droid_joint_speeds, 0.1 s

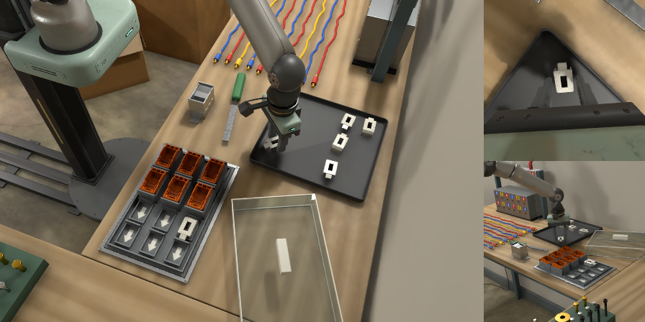R joints -13 59 -33 79 36 53 106, 655 -78 27, 0 0 -100, -69 72 0, 40. Torso joints 574. Base. Camera 774 -690 814, -19 54 -82, 94 35 2

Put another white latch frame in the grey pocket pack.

[0.00, 0.00, 0.00, 0.00, 0.00, 0.00, 0.00, 0.80, 0.000, 0.000, 0.000, 0.00]
